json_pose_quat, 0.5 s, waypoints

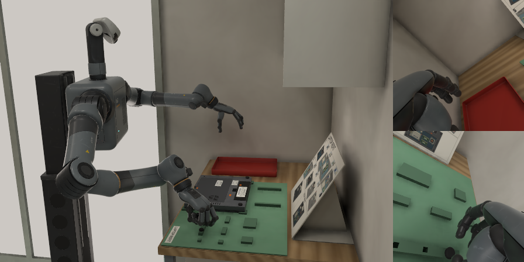R 430 -277 33, 0 1 -100, 82 -57 -1, 12, tips 17 26 107, 26 67 109, 6 43 75, -13 40 67. L 573 400 215, 18 6 -98, -98 1 -18, 85, tips 17 4 124, 28 -97 125, 6 -98 125, -17 -97 121. Base. Camera 453 -1560 666, -2 97 -23, 100 2 -3
{"right": {"position": [0.430, -0.277, 0.033], "rotation": [0.003, -0.887, -0.461, 0.000], "gripper": 0.012, "thumb": [0.017, 0.026, 0.107], "index": [0.026, 0.067, 0.109], "middle": [0.006, 0.043, 0.075], "ring": [-0.013, 0.040, 0.067]}, "left": {"position": [0.573, 0.400, 0.215], "rotation": [0.087, -0.703, 0.705, -0.044], "gripper": 0.085, "thumb": [0.017, 0.004, 0.124], "index": [0.028, -0.097, 0.125], "middle": [0.006, -0.098, 0.125], "ring": [-0.017, -0.097, 0.121]}, "base": [0.000, 0.000, 0.000]}

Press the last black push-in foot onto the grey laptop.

{"right": {"position": [0.430, -0.277, 0.015], "rotation": [0.003, -0.887, -0.461, -0.001], "gripper": 0.013, "thumb": [0.017, 0.027, 0.108], "index": [0.025, 0.067, 0.109], "middle": [0.006, 0.044, 0.074]}, "left": {"thumb": [0.017, 0.005, 0.123], "index": [0.028, -0.098, 0.124], "ring": [-0.018, -0.098, 0.121]}}
